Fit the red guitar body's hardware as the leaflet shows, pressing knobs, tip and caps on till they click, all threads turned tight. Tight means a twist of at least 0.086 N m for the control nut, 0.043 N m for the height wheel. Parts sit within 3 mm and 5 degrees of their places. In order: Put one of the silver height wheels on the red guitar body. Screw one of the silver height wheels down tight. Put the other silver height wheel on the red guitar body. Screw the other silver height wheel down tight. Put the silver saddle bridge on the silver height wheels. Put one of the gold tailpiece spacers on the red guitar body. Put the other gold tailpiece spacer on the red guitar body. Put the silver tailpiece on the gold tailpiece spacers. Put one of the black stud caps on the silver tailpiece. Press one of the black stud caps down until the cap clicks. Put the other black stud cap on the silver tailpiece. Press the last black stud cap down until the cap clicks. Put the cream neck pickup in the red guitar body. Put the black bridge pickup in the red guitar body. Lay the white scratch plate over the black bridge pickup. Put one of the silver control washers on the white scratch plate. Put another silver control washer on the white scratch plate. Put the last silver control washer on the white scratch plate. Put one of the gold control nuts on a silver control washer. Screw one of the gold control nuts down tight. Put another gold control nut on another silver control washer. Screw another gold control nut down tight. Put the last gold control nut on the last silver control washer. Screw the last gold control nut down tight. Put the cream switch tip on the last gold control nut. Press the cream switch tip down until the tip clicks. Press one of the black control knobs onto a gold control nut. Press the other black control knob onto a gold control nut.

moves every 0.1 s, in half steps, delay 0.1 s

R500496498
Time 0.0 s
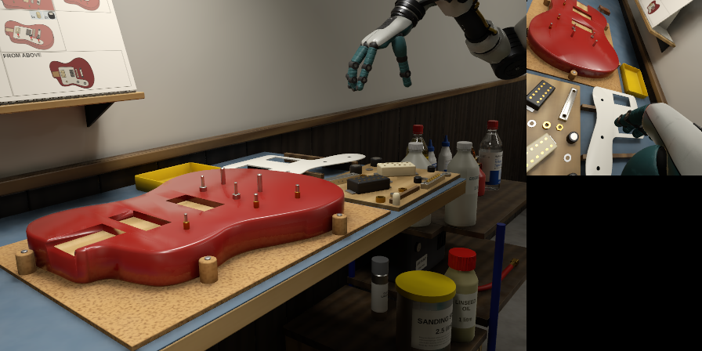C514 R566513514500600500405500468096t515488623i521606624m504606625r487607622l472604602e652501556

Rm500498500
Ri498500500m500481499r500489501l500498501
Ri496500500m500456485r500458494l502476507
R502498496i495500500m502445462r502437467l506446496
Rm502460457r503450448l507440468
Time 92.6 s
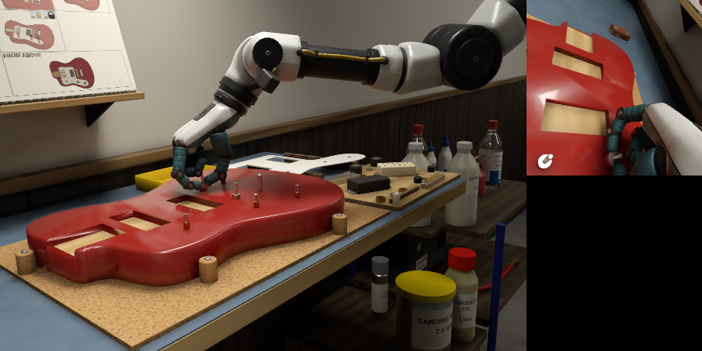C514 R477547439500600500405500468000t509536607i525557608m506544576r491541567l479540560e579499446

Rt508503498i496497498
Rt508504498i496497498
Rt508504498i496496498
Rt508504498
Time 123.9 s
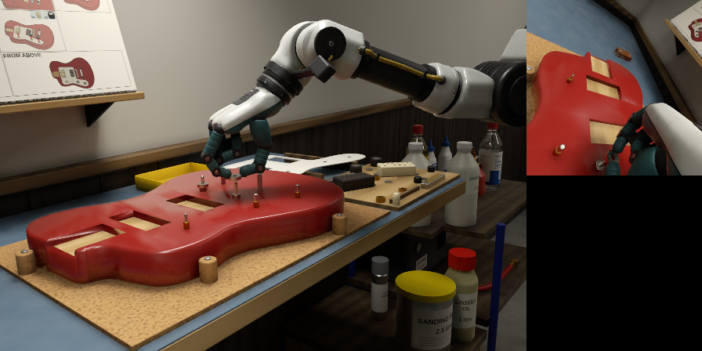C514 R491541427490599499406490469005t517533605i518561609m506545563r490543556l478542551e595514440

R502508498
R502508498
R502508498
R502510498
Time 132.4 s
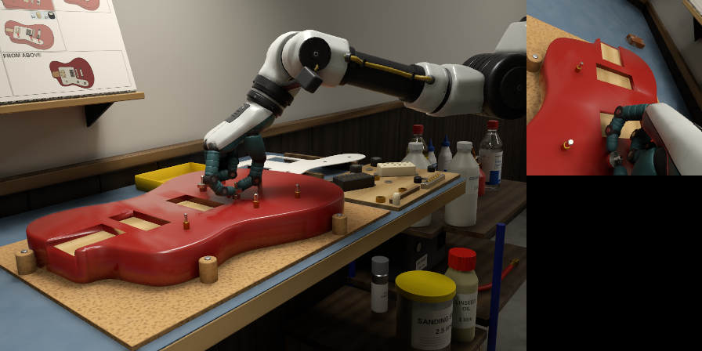C514 R491547427500600500405500469000t508535606i527556607m507545569r490541563l478541556e592511440

hold
Rt506504498i497497498
Ri496497498
Rt507504497i495497497
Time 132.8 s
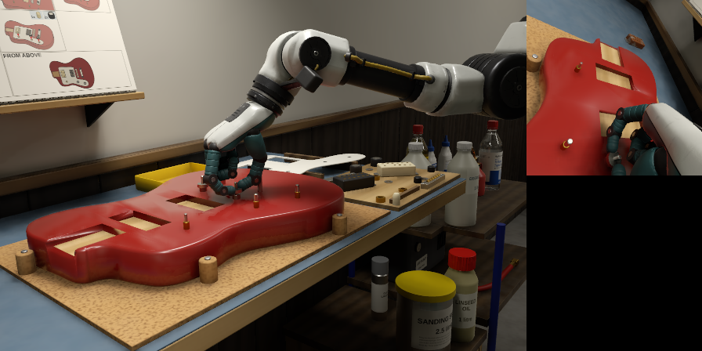C514 R491547427500600500405500469001t511535607i525557608m507545569r490541563l478541556e592511440

Rt507504497i496496497
Rt507504497i497496497
hold
Rt503498500i499500500
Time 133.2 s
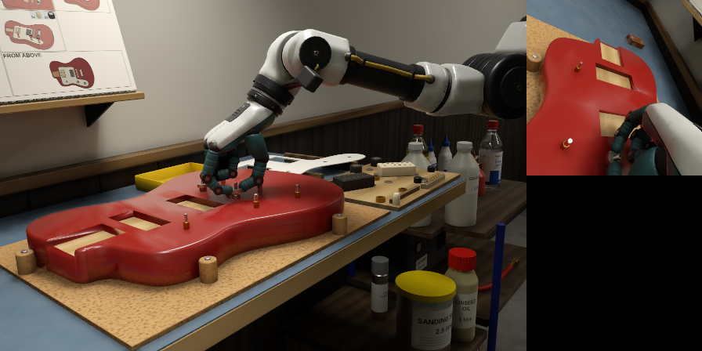C514 R491547427500600500405500469003t517534606i519560608m507545569r490541563l478541556e592511440

Ri499502500
Rt502497500i499505500
Rt500498500i500504500
Rt495499500i504502500
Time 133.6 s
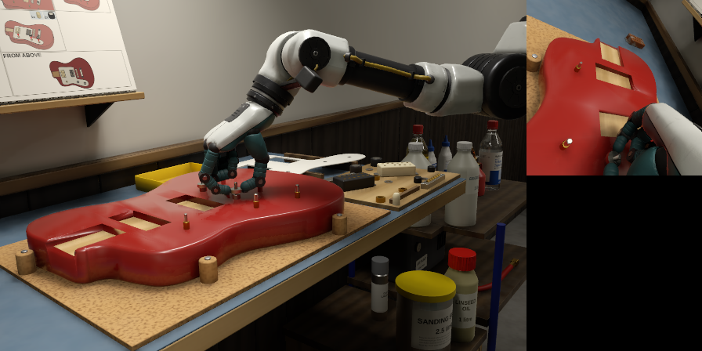C514 R491547427500600500405500469008t519531606i518563608m507545569r490541563l478541556e592511440

Rt490501500i509498500
Rt488502500i510496500
Rt492503499i507495499
Rt498505499i501494499
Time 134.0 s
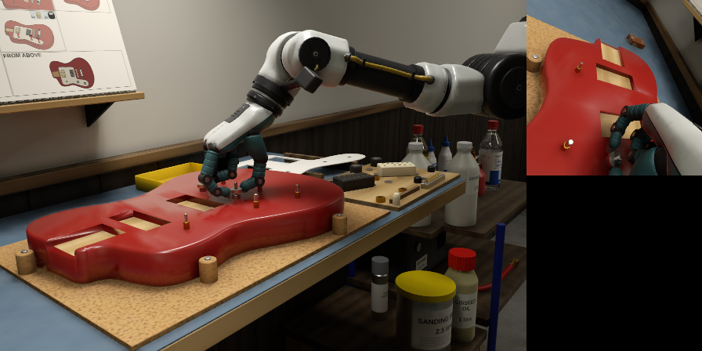C514 R491547427500600500405500469008t510531607i527562608m507545569r490541563l478541556e592511440

Rt502507499i497493498
Rt504508499i495493498
Rt505505499
hold
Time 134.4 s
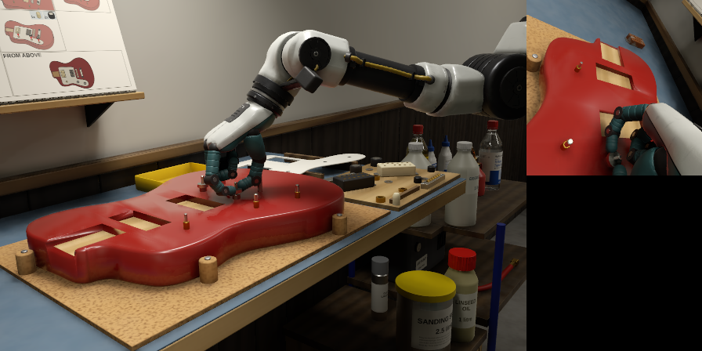C514 R491547427500600500405500469000t509536607i526556607m507545569r490541563l478541556e592511440

Rt505504498i497497498
Rt506504498i496497498
Rt507504497i496497497
Rt507504497i496497497
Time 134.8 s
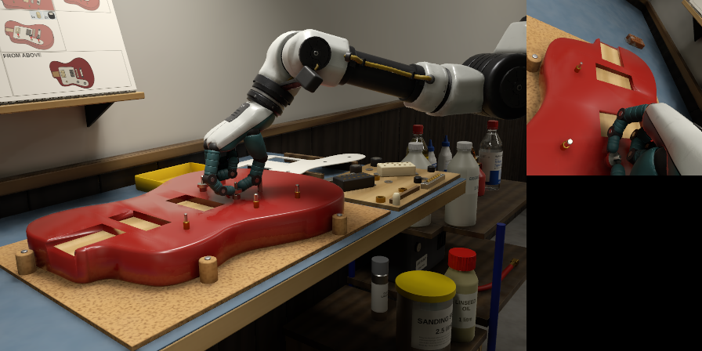C514 R491547427500600500405500469002t512534607i524557608m507545569r490541563l478541556e592511440

Rt506504497i496496497
Rt506505497
hold
Rt502498500i499501500
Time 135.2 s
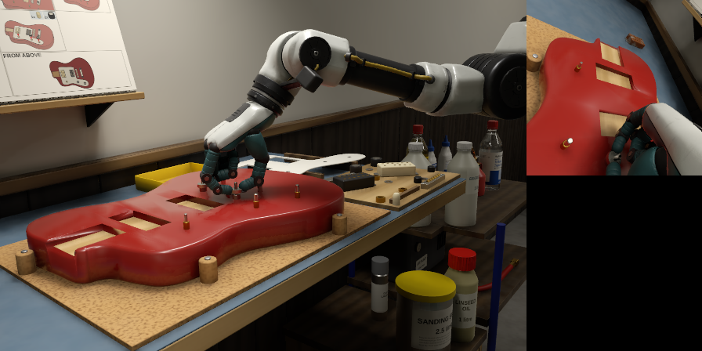C514 R491547427500600500405500469004t517534606i518560608m507545569r490541563l478541556e592511440

Rt501497500i499504500
Rt501497500i500505500
Rt497498500i503503500
Rt492500500i507500500
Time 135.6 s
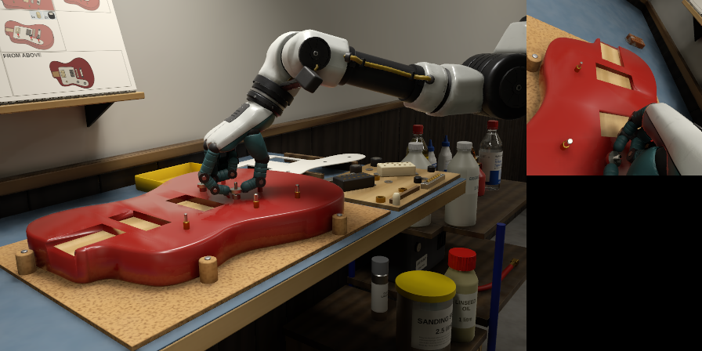C514 R491547427500600500405500469009t519530606i518564608m507545569r490541563l478541556e592511440

Rt488502500i510497500
Rt489503500i508496500
Rt496504499i504495499
Rt501506499i498493498
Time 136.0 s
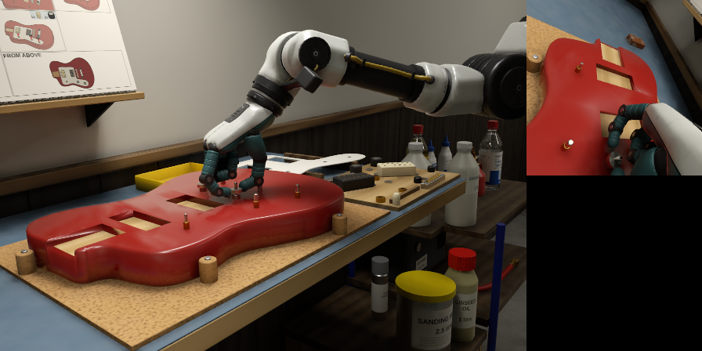C514 R491547427500600500405500469005t507532606i529561608m507545569r490541563l478541556e592511439

Rt504508498i495492497
Rt505506499
hold
Rt505504498i497496498
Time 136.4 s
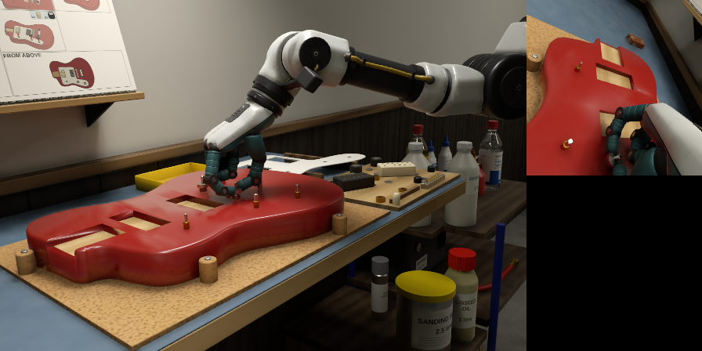C514 R491547427500600500405500469000t509536606i526556607m507545569r490541563l478541556e592511440

Rt505503498i496496498
Rt507503498i496497498
Rt507504498i496497498
Rt507504497i496496497
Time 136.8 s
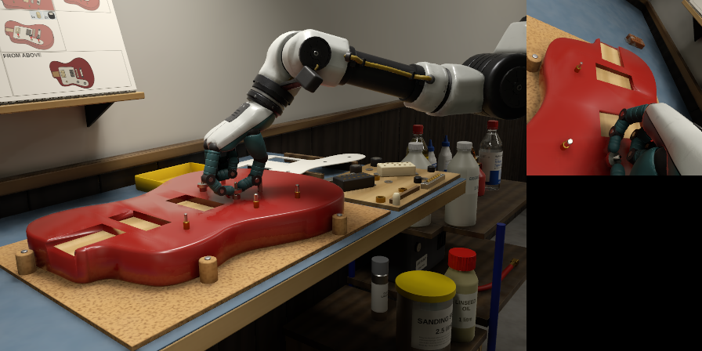C514 R491547427500600500405500469002t513534606i523558608m507545569r490541563l478541556e592511440

Rt506504497
Rt505505497
Rt502498500i499500500
Rt502497500i499503500
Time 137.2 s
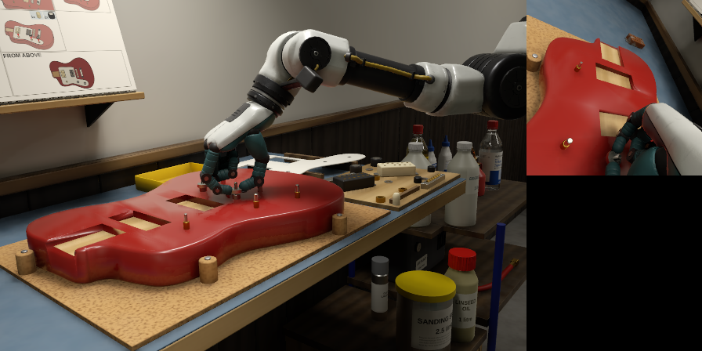C514 R491547427500600500405500469004t517534606i519560608m507545569r490541563l478541556e592511440

Rt501497500i499505500
Rt499498500i501504500
Rt494500500i506501500
Rt490501500i510498500
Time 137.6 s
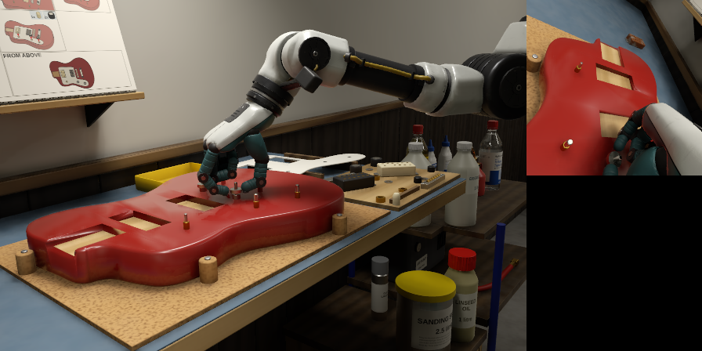C514 R491547427500600500405500469010t518530606i519564608m507545569r490541563l478541556e592511440

Rt489502500i510496500
Rt493503499i505495499
Rt499505499i500494498
Rt503507499i496492498
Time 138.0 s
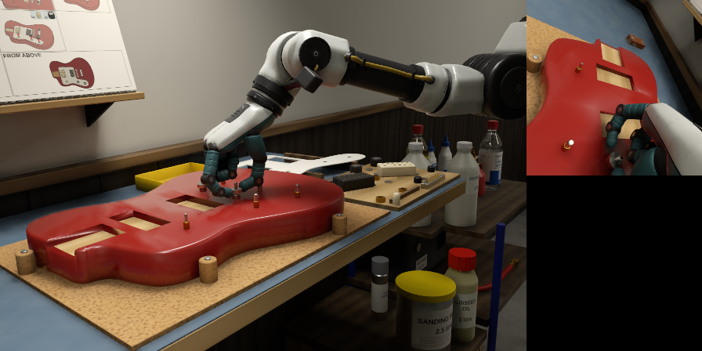C514 R491547427500600500405500469005t508533606i529560608m507545569r490541563l478541556e592511439

Rt504508499i495493498
Rt504505499
Rt505504498
Ri497497498
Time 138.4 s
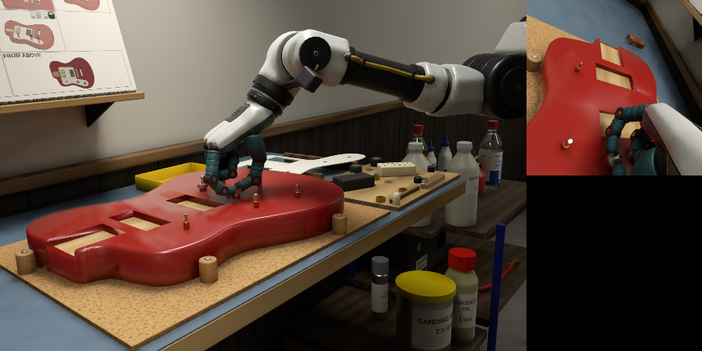C514 R491547427500600500405500469000t509535607i526556608m507545569r490541563l478541556e592511440

Rt506504498i496497497
Rt506504498i495497497
Rt507504497
Rt506504497i496496497
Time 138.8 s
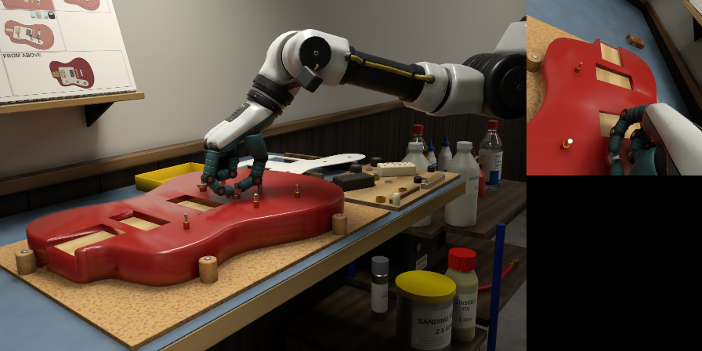C514 R491547427500600500405500469003t513534607i522559608m507545569r490541563l478541556e592511440

Rt505505497i498495497
Rt504505498
Rt502498500i500502500
Rt502497500i500505500
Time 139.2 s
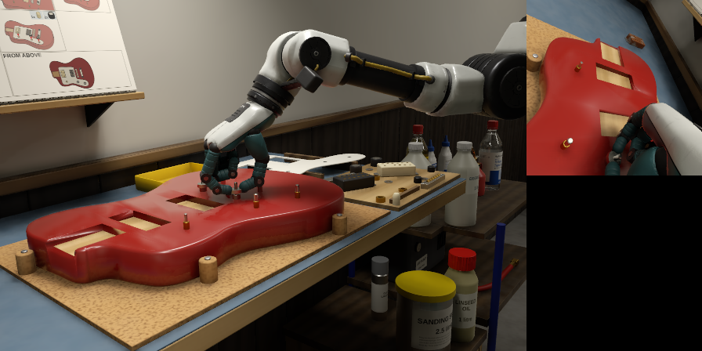C514 R491547427500600500405500469004t518533606i518560608m507545569r490541563l478541556e592511440

Rt500497500
Rt496498500i503502500
Rt491500500i508499500
Rt488502500i510496500
